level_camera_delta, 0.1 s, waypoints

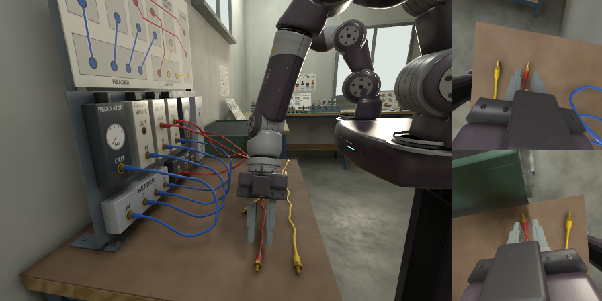R 177 275 1013, 10 90 42, 98 -1 -21, 25. L 56 274 375, -11 90 -42, -97 -1 24, 25. Base. Camera 330, -1 25 97, 100 4 0

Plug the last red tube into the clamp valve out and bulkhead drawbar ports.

R495510500 L500510500500501500500 B500500500
